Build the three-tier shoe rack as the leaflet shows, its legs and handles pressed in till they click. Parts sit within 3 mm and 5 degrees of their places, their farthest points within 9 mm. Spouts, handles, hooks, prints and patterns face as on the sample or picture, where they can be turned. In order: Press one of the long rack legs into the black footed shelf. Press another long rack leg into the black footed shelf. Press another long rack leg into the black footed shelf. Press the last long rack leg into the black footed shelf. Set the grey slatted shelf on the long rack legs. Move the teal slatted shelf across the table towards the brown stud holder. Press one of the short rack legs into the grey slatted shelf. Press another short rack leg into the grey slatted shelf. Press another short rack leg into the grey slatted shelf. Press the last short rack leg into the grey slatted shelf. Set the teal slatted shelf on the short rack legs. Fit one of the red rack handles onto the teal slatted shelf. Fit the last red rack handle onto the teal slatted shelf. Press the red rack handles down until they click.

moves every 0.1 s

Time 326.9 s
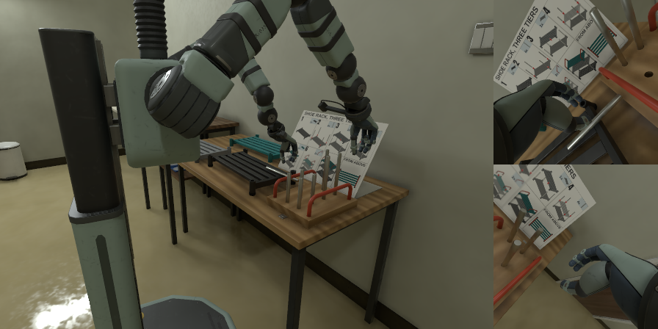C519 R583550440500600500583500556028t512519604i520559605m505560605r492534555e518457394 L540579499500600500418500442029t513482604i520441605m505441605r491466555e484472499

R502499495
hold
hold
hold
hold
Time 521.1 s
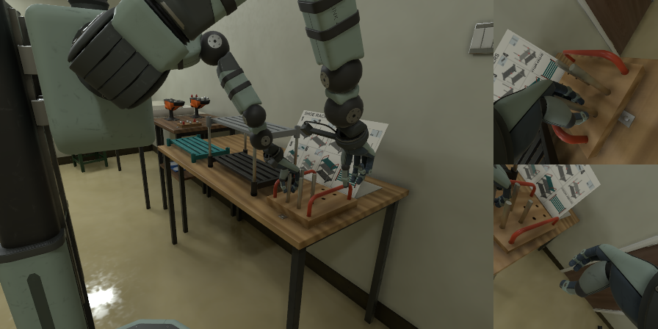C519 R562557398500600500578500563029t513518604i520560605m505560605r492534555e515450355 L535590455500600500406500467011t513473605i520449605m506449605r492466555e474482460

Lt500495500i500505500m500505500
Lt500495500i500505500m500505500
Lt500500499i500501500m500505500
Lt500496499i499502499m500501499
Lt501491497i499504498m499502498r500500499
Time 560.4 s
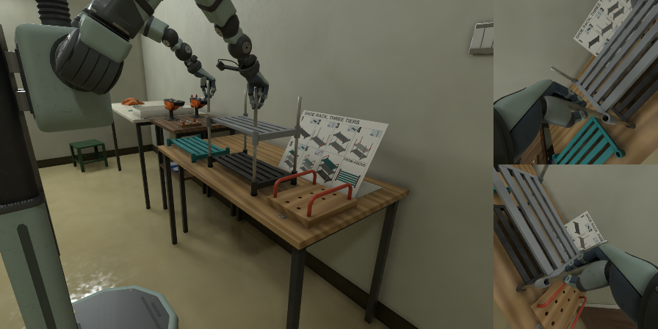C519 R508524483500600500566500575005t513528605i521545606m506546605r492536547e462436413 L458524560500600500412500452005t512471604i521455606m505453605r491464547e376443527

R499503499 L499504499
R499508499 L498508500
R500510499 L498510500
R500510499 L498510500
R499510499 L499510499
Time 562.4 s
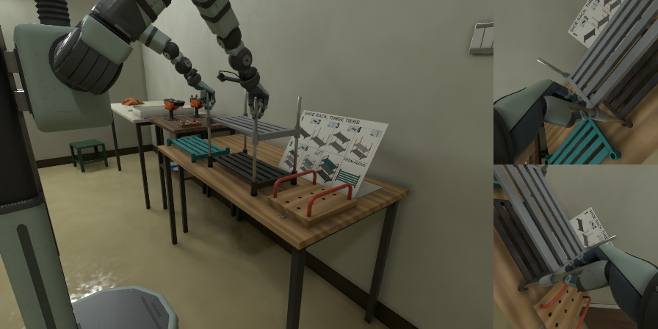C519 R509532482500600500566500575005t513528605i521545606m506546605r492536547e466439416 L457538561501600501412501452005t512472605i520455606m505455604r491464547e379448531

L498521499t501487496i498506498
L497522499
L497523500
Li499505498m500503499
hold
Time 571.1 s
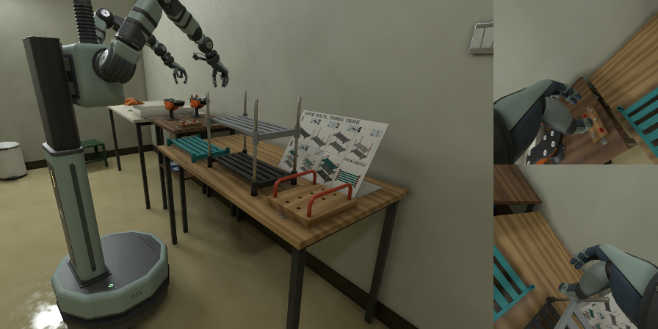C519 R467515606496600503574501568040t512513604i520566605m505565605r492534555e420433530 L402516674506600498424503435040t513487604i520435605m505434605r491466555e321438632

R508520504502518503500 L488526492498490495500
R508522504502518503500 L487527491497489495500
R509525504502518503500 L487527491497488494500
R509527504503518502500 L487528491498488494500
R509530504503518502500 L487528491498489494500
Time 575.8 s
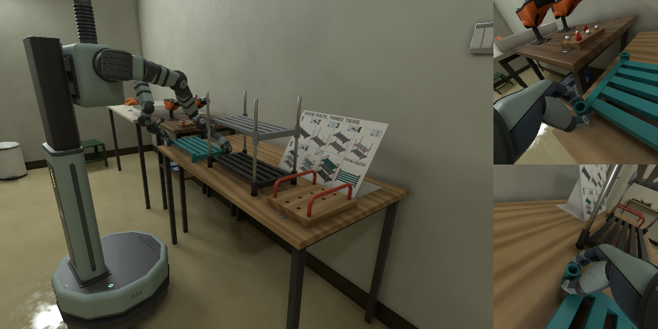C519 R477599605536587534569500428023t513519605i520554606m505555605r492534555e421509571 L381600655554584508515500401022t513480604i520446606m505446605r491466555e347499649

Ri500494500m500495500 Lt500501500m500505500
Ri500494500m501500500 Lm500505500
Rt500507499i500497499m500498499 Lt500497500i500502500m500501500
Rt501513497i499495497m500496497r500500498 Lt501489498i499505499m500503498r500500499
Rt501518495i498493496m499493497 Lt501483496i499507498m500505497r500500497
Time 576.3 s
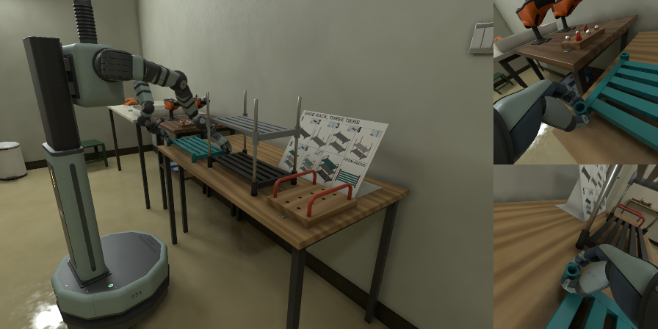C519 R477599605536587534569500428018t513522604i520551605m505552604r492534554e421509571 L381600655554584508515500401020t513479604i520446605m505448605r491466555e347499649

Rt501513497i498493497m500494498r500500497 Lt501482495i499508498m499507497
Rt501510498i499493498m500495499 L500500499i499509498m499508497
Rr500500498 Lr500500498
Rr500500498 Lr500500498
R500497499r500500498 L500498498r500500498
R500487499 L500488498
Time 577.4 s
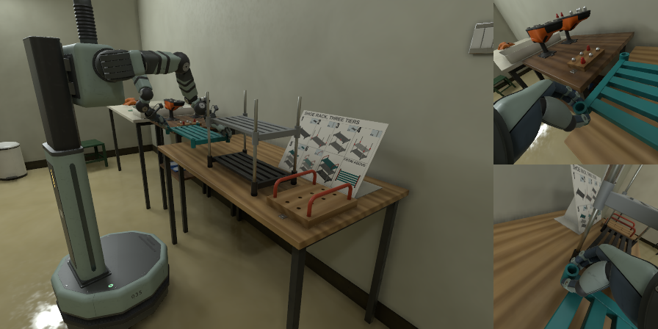C519 R477577605536587535569500428017t513522604i520551605m506552605r492534548e425490570 L381578654554584508515500401018t513478604i519447605m505448605r491465548e342486651

R506451499500498500500t501516496 L502451490501498501500e516459483
R509451500500496500500r500501499 L503451486500496501500e525447470
R511453499500495500500m500493497 L503452483500495500500e525441460
R511452499500495500500 L503452482500495500500e517439453
R510452499500496500500 L503453482500496500500e505441451
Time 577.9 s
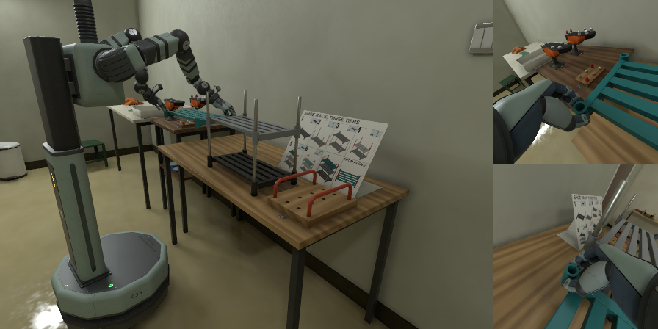C519 R482552605534587537574500433017t512522604i520551605m505552605r492536547e427469563 L383552647553584513523500403018t513478604i519447605m505448605r491464547e352459635

R510450500500496500500 L503452483500496500500e491448459
R510452501500495500500 L502452483500495501500e479458471
R510452501500495500500 L503452484500495501500e473464476
R510451501500496500500 L504452484500496500500
R510451500500496500500 L504452483500496500500
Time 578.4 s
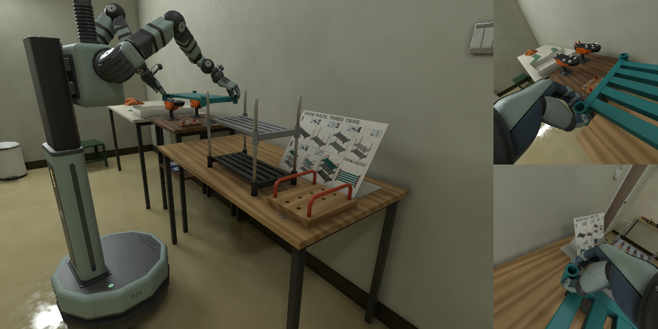C519 R487526606530587539580500439017t512522604i520551605m505552605r492536547e426453554 L386527639552584517531500405018t513478604i519447605m505449605r491464547e342435617

R510452500501495499500 L504452483500496500500
R510452500501495499500 L504452483500495500500
R509454500500496500500 L504455484500495500500
R508458500500496500500 L503459485500496500500e480490485
R507464500500497500500 L503465488500497500500
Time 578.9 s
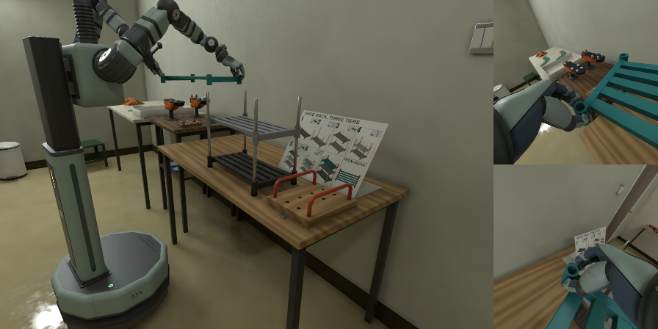C519 R492503606527587542584500447017t512522604i520551605m505551605r492536547e422444547 L388503631550584521539500408018t513478604i519447605m505449605r491464547e327425605

R505471500500498500500 L502471491500498500500
R502483500 L500483494500499500500
R500494499500499499500 L499494497
Rt503516495i499492497r500501500
hold
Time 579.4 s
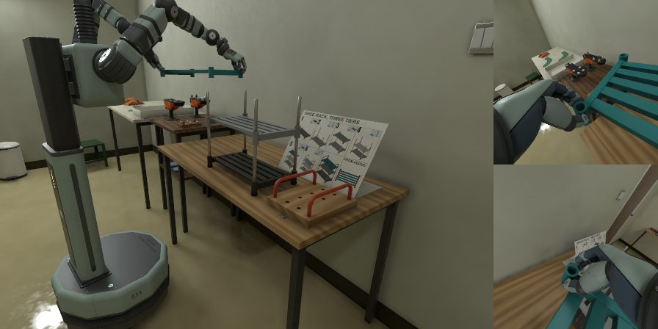C519 R493497606526587542585500448017t512522604i520551605m505551604r492536547e421442546 L389498629550584522540500408018t513478604i519447605m505449605r491464547e324423601

hold
R499498499 B499494496
B498484489
B496472482
Lt499483495i499509497 B494461475
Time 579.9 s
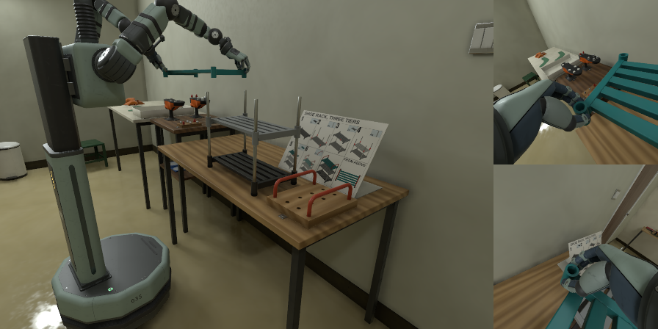C519 R500497595528587541583499445017t512522604i520551605m505551604r492536547e425442538 L396498622551584520537500407018t513478604i519447605m505449605r491464547e330423597

B492452469
B491445464
B490441462
B490440461
B490441461
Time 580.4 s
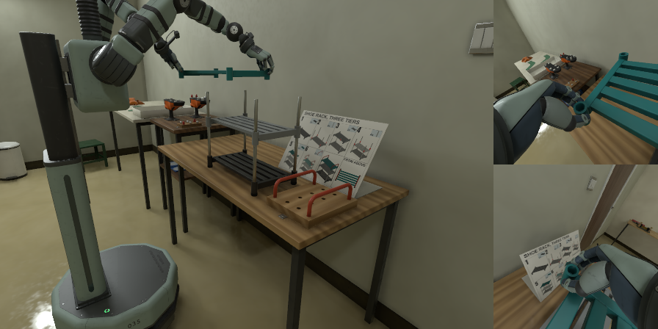C519 R524497544533587537575500434017t512522604i520550605m505551604r492537547e441442502 L425498585553584513524500403018t513478604i519447605m505449605r491464547e354423572

B491444462
R498499500 B492449466
B493456471
B494465477
B496476484
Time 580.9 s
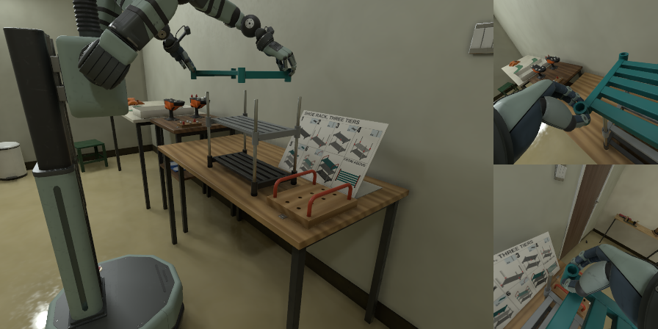C519 R538497503537587534567500426017t512522604i520551605m505551604r492537547e450442468 L444498554554584508513501401018t513478604i519447605m505449605r491464547e372423548

B498488492
hold
hold
hold
hold
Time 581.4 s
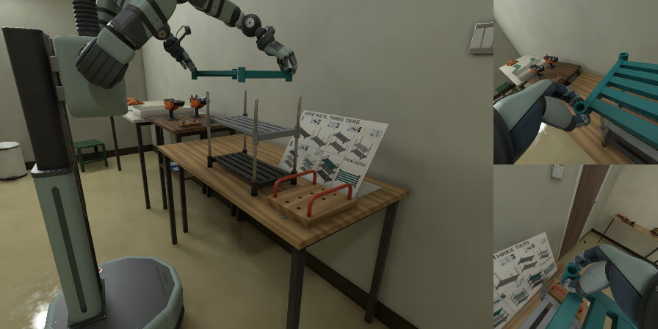C519 R538497502537587533567499426017t512522604i520551605m505551604r492537547e451442464 L444498554554584507512500401018t513478604i519447605m505449605r491464547e374423545

hold
hold
Rt504517495i499493498
hold
hold
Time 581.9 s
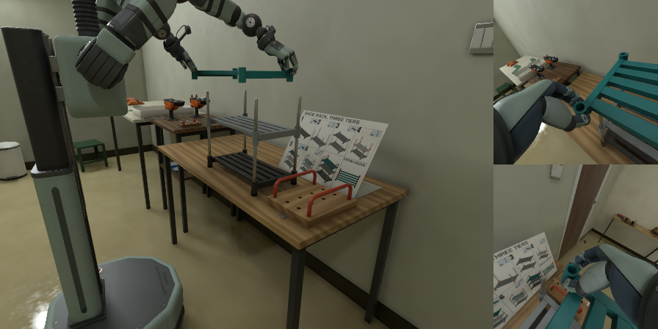C519 R538497501537587533567500426017t513522604i520551605m505551604r492537547e451442464 L445498553554584507512500401018t513478604i519447605m505449605r491464547e374423545

R499499501 L500499501t499483495m500506497
R506500505 L506499505
R513501510 L513500511
R518502514 L518501516
R519502516501501500500 L519501517
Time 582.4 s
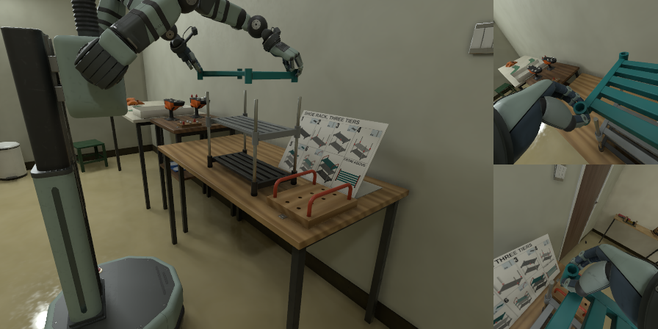C519 R544498505537587533567500426017t513522604i520551605m505551605r492537547e453447469 L451498558554584507512500401018t513478604i519447605m505449605r491464547e378425546

R516501513 L515500514
R510499509 L510499510
R504498504 L504498505
L500498500
hold
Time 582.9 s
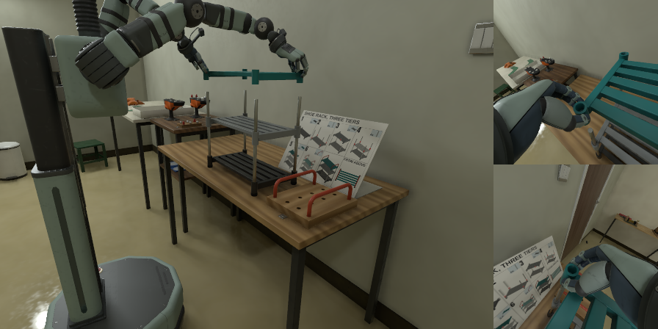C519 R549498509538586534566500425017t513522604i520551605m505552605r492537547e456455476 L456498562554584507512500401018t512478604i519447605m505449605r491464547e381426548

hold
L499499500501501500500
hold
hold
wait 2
L498499499
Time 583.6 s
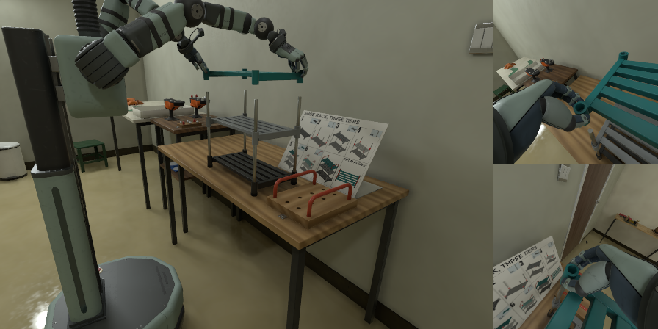C519 R549498509538586534566500425017t513522604i520551605m505552605r492537547e456455476 L456498562554584507512501401018t512478604i519447605m505449605r491464547e381426548

hold
R497498498 L498500499
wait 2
L498498499
hold
R499503499 L499502499
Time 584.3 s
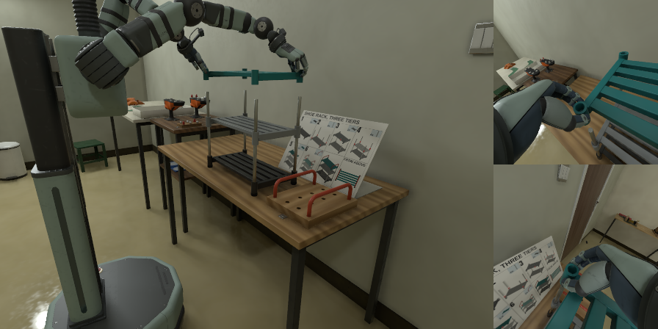C519 R548498509538586534566500425017t513522604i520551605m505552605r492537547e456455476 L455499562554584507512501401018t512478604i519447605m505449605r491464547e381426548

R499509498 L499508498
R500513498 L500513497499500500500
R501514497500500500500 L500514497
R500514497499500500500 L500514497
R499514497 L500513497
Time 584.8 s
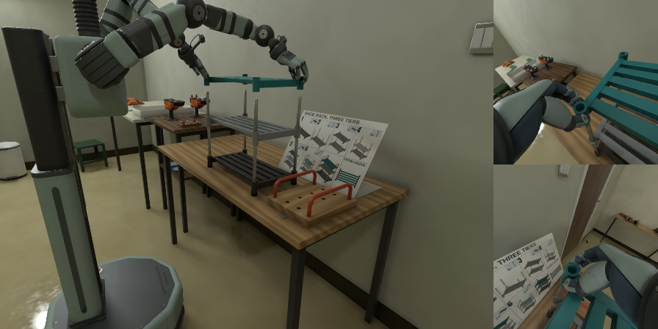C519 R549505509537587533567500425017t513522604i520551606m505552605r492537547e457456475 L456505560554584507512500401018t512478604i519447605m505449605r491464547e385428548

R499514498 L499514498
R499515499 L499514499
R498514499 L499513499
R498512499 L498512499
R498509499 L498509499
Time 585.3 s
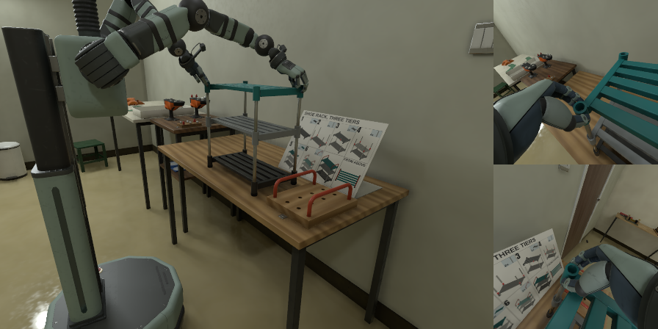C519 R550512508538587533567499425017t513522604i521551606m505552605r492537547e459458474 L456513560554584507512500401018t512478604i519447605m505448605r491464547e390430547

R498506499500500501500
hold
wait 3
L499498499
hold
L500498499
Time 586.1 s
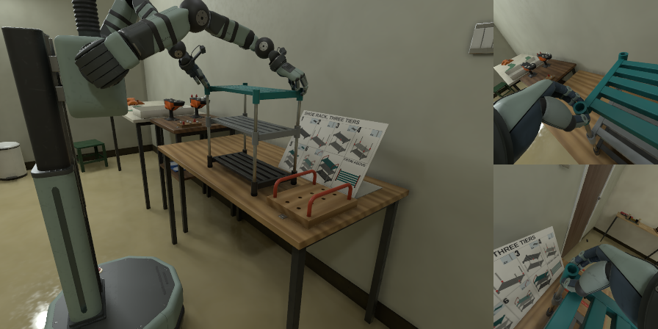C519 R550514508537587533567500425017t513522604i521551606m505552605r492537547e459459475 L456514560554584507512500401018t512478604i519447605m505448605r491464547e391431547

hold
Rt502516496i498491497 L499499499
hold
L499500499
R499501499 L499502499i499510496m500506498
R499504499t501508498i499495499m500496499 L499504499t500492498i500505498m500503499
R499505499t500500499i501500500m500499500 L499505499t499500500i500500501m500501500
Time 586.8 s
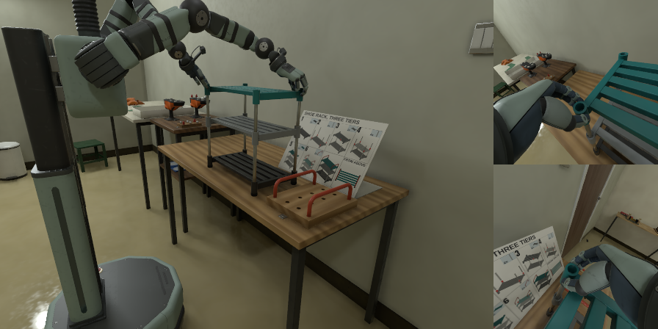C519 R550514508537587533567500425017t513522604i520552606m505552605r492537547e460459475 L456515560554584507512500401019t512478604i519446605m505448605r491464547e392431547

R499505499t500499500i500501500m500501500 Lt500501500i500499500m500499500
L500501499
R498501499t500499500i499501500m500501500 Lt500501500i500499500m500499500
Ri500502500m500502500 Lt500501500i500499500m500499500
Rt500495500i500506500m500506500 Lt500505500i500495500m500495500
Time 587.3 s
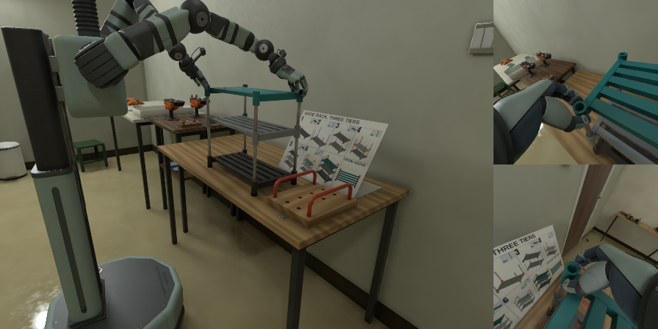C519 R550516508537587533567500425021t514520604i521554606m505554605r492537547e460460475 L457516560554584507512500401023t512480605i519443606m505446606r491464547e393431547

Rt499491500i500511499m500510500r500499504 Lt500507500i500491499m500488499r500501504
R498494499t498487500i499511499m500510500 L498493500t500507500i500489500r500502505
R497482498t498488500m500507500r500499504 L496482500t500504500i500493500m500492500r500502506
R497470498t498498500i500497500m500497500r500499504 L495472499t500496500i500504500m500503500r500501505
R496463497t499507500r500499504 L494465499e480491504
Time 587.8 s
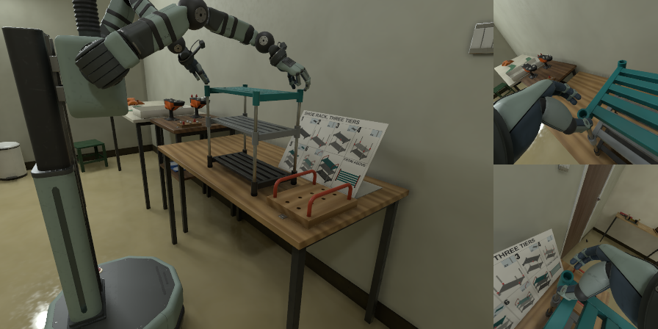C519 R549507508537587533567500425041t512509604i520563605m505563605r492535552e458457474 L456507560554584507512500401036t512485605i519436605m505437605r491466554e388429547

R496466498t500510500r500499504 L496466499
R498471499t500508500 L498472500t500497500
R500481500 L499481500
R500491499
L499498499
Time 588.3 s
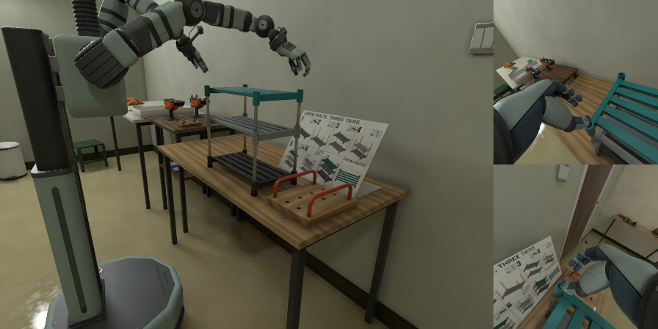C519 R549497508537587533567500425028t512518604i520559605m505559605r492534555e456455476 L455497560554584506512500401029t512481605i519440605m505440605r491466555e380426548

hold
hold
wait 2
L499500501
hold
hold
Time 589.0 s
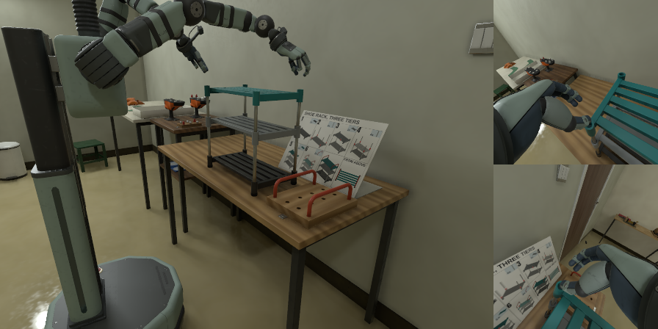C519 R549497507537587533567500425028t512518604i520559605m505559605r492534555e456455475 L455497560554584507512500401029t512481605i519440605m505440605r491466555e380426548

hold
B500498500
B500494501
B500487503
R499500497 B501479505
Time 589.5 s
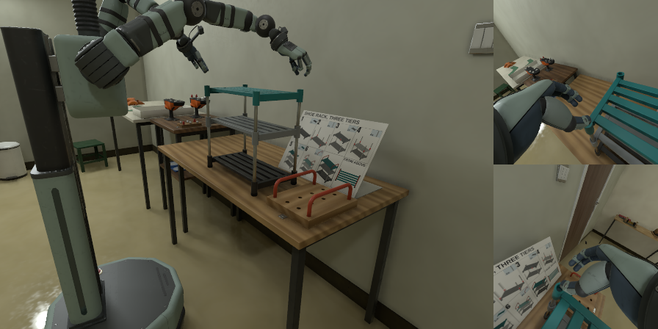C519 R550497506537587533567500426028t512518604i520559605m505559605r492534555e457455473 L456497558554584507512500401029t512481605i519440605m505440605r491466555e381426546

B501471507
B502465508
B502459509
B502454511
B502448512
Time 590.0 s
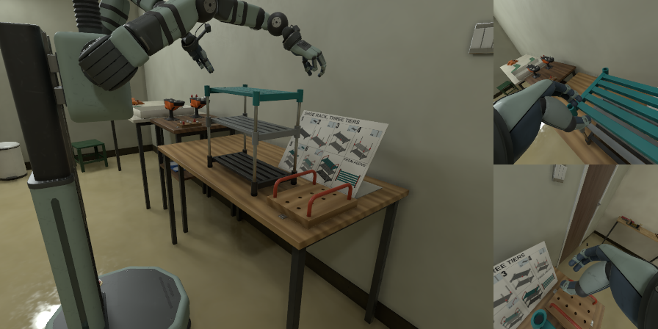C519 R560497494536587534570500428028t512518604i520559605m505559605r492534555e467454459 L464497543554584509516500401029t512481605i519440605m505440605r491466555e389426529

B503444513
B503440514
B503436515
B503433515
B503433515
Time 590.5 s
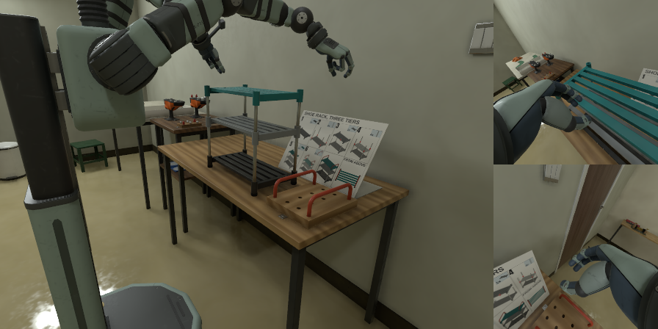C519 R576497475534587536573500432028t512518604i520559605m505559605r492534555e484455437 L478497519553584512521500402029t512481605i519440605m505440605r491466555e403426502

B503432516
B503432516
B503432516
B503433515
B503436515
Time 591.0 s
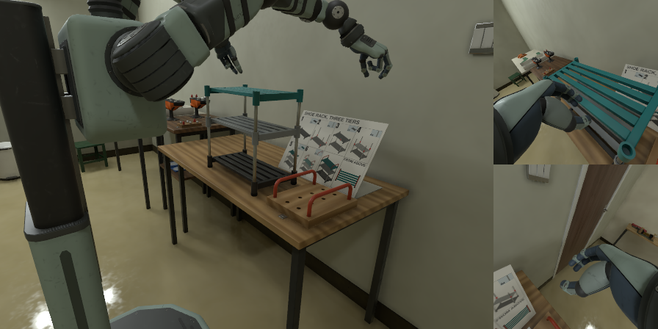C519 R595497456531587538577500436028t512518604i520559605m505559605r492534555e505455413 L494497494552584515527500404029t512481605i519440605m505440605r491466555e420426473

B503439514
B503442513
B502447512
B502452511
B502457510
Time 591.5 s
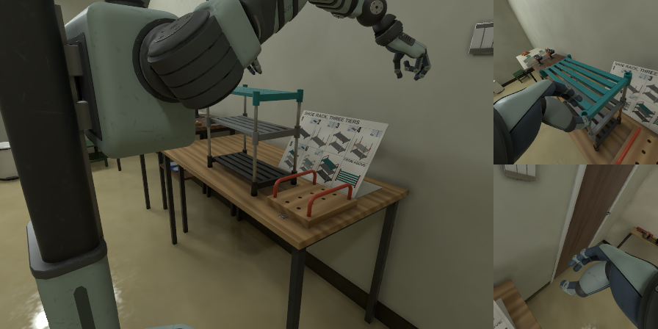C519 R610497442530587539580500440028t512518604i520559605m505559605r492534555e524455394 L508497475552584517531500405029t512481605i519440605m505440605r491466555e436426450

B502462509
B501469507
B501476506
B501484504
B500490502
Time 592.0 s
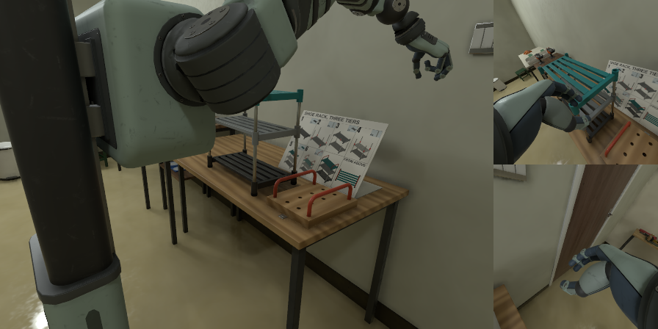C519 R618497435529587540581500442028t512518604i520559605m505559605r492534555e534454384 L515497466551584518533501406029t512481605i519440605m505440605r491466555e444426439

hold
hold
hold
hold
hold
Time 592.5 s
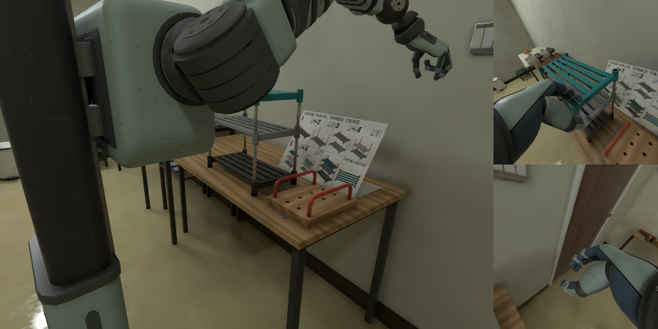C519 R618497436529587540581500442028t512518604i520559605m505559605r492534555e534454384 L515497466551584518533500406029t512481605i519440605m505440605r491466555e445426438

hold
hold
hold
R499503498498496500500 L502504498499504502500
R500507497495493501500 L507510497499508505500
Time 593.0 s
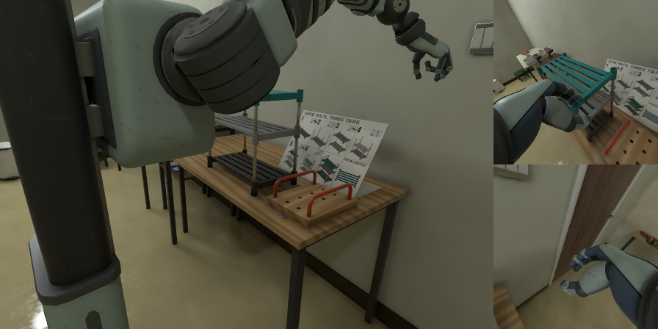C519 R618498435527588539583499445028t512518604i520559605m505559605r492534555e534454383 L516498466550585515529500404029t512481605i519440605m505440605r491466555e445426438

R502511496493489501500 L511515496498511507500
R503514496491487501500 L514517495498514508500
R502515496490485502500 L515519495497516510500
R501514496490485502500 L513519495497516510500
R501514496490484501500 L513518495497516510500
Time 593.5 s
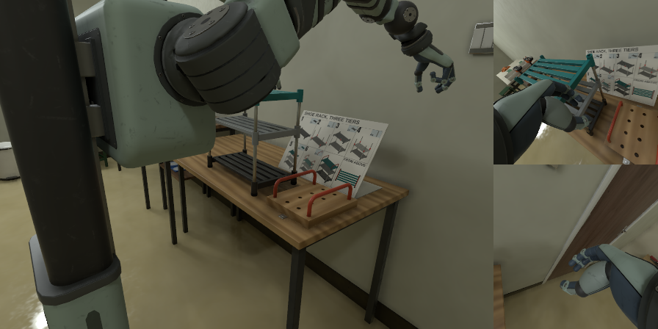C519 R619506433516595528595494468028t512518604i520559605m505559605r492534555e537454380 L523509463537593500503498400029t512481605i519440605m505440605r491466555e450429443

R501514496489484501500 L513518495497516510500
R501513495489485502500 L514519495497517509500
R501513496490485502500 L515521495498517508500
R501516495491484502500 L516523494499517507500
R501520494491483501500 L517525492500518506500
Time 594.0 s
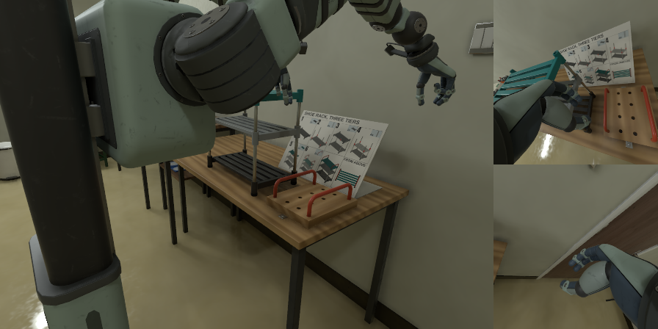C519 R620514431507599513600493498028t512518604i520559605m505559605r492534555e540454378 L531520460519597487473493404029t512481605i519440605m505440605r491466555e457435447

R500522493491483501500 L516524493500519506500
R499522492492483501500 L515522494499519506500
R498519493492483502500 L513519495499518505500
R497518493492483502500 L512519495500518505500
R497518493492483501500 L512519495501519504500
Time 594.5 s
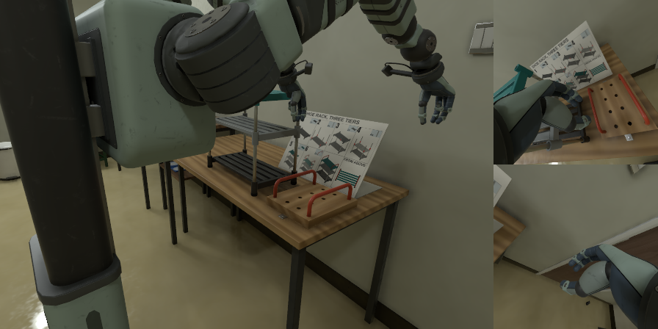C519 R620526427502600498595498530028t512518604i520559605m505559605r492534555e543456375 L539532457503599483443488419029t512481605i519440605m505440605r491466555e465442450

R497518493492484501500 L512518495501519504500
R496517492492483501500 L512517495501519503500
R494517493493483501500 L511517496502519502500
R494517492494483501500 L510517496502519501500
R493518492495482501500 L510517496502519501500
